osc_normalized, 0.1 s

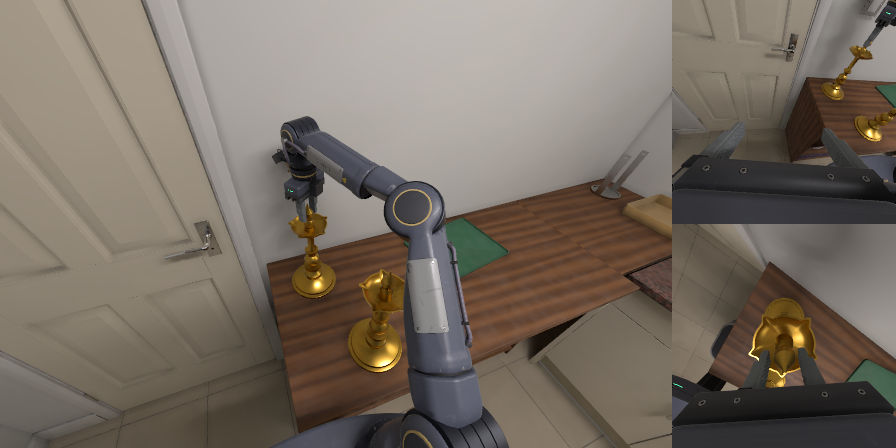R 612 -136 1139, 0 0 -100, 64 -77 0, 39. L 185 313 1168, 78 -21 -59, -18 -98 11, 110. Base. Head -19 41. Camera 52 -27 1597, 71 -24 -66, -32 -95 0

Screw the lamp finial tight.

[0.004, 0.001, 0.002, -0.001, 0.000, 0.318, 0.29, 0.000, 0.000, 0.000, 0.000, 0.000, 0.000, -1.00, 0.000, 0.000, 0.000, 0.000, 0.000]
